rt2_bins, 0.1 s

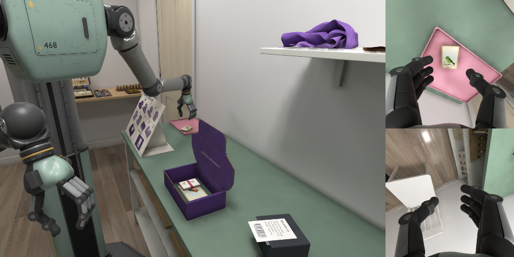R 438 -233 224, 42 0 -91, 63 71 30, 44, tips 0 -32 145, 23 30 147, 0 30 147, -23 30 147. L -16 789 108, -1 1 -100, -100 -3 1, 66, tips 0 43 145, 23 -41 146, 0 -41 146, -23 -41 146. Base. Camera 888 -401 591, -54 76 -36, 81 58 -1

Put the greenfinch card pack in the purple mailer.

0 128 128 128 128 128 128 166 128 128 128 128 128 128 128 128 128 128 128 128 128 128 121 128 127 129 121 128 127 128 128 128 128 128 128 128 128 128 128 128 128 128
